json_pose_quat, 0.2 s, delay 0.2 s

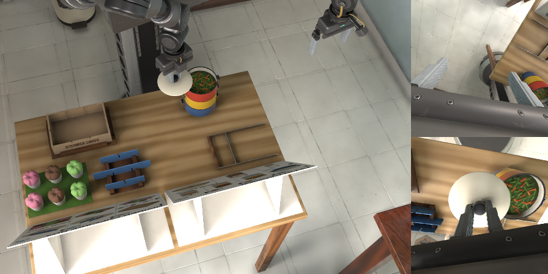R 316 -53 207, 0 0 -100, -18 98 0, 22. L 496 393 331, 0 0 -100, 0 -100 0, 110. Base. Camera 1167 -431 1475, -42 25 -87, 46 89 3
{"right": {"position": [0.316, -0.053, 0.207], "rotation": [0.002, 0.093, -0.996, 0.002], "gripper": 0.022}, "left": {"position": [0.496, 0.393, 0.331], "rotation": [0.000, -1.000, 0.000, 0.000], "gripper": 0.110}, "base": [0.000, 0.000, 0.000]}

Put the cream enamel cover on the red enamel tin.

{"right": {"position": [0.330, 0.017, 0.213], "rotation": [0.000, 0.147, -0.989, 0.000], "gripper": 0.000}, "left": {"position": [0.496, 0.394, 0.331]}}
